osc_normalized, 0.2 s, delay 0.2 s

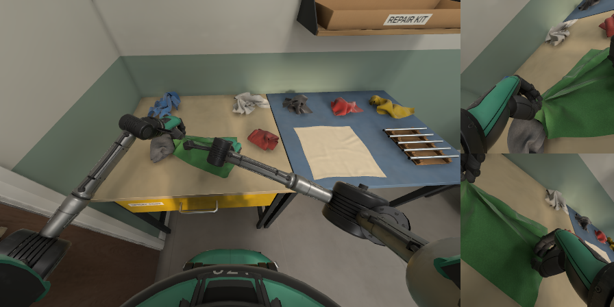R 495 18 794, 6 -1 -100, 97 -24 6, 10, tips 16 38 122, 21 62 124, 4 64 124, -13 62 121, -28 64 109. L 563 203 842, 16 -5 -99, -95 24 -17, 0, tips 16 -47 121, 21 -60 126, 4 -52 124, -12 -50 122, -28 -52 109. Base. Head 0 46. Camera 127 0 1301, 61 0 -79, 0 -100 0

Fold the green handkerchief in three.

[0.001, 0.003, -0.004, 0.000, -0.009, -0.001, 1.00, 0.004, 0.032, -0.014, -0.001, -0.025, -0.004, 0.000, -0.012, 0.002, 0.000, -0.013, 0.000, 0.000, -0.007, 0.000, 0.000, 0.000, 0.000, 0.000, 0.000, 0.000, 1.00, 0.000, 0.000, 0.000, 0.000, 0.000, 0.000, 0.000, 0.000, 0.000, 0.000, 0.000, 0.000, 0.000, 0.000, 0.000, 0.000, 0.000, 0.000, 0.000, 0.000]
